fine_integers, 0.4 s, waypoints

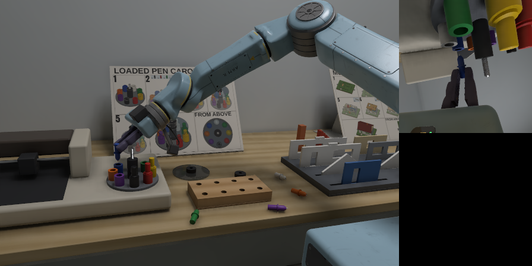R 473 510 119, -22 78 -59, -96 -27 0, 10. Camera -221 527 358, 92 -27 -29, -27 -96 4
47256,50970,11934,-19118,14419,9746,1019

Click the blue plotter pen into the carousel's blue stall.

47312,50826,9401,-19120,14423,9750,26
